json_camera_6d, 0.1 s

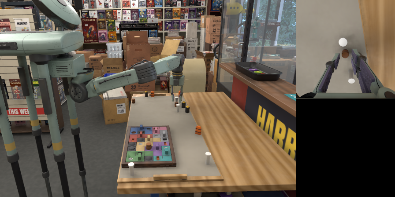R 181 0 1423, 2 94 34, 97 7 -25, 34. Base. Camera 550, -2 -94 -34
{"arm": {"position": [0.181, 0.000, 1.423], "rotation": [0.261, -0.333, 0.906, 0.965, 0.069, -0.253], "gripper": 0.034}, "base": [0.000, 0.000, 0.000]}

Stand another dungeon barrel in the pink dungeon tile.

{"arm": {"position": [0.181, 0.017, 1.429], "rotation": [0.261, -0.334, 0.906, 0.965, 0.068, -0.253], "gripper": 0.010}, "base": [0.000, 0.000, 0.000]}
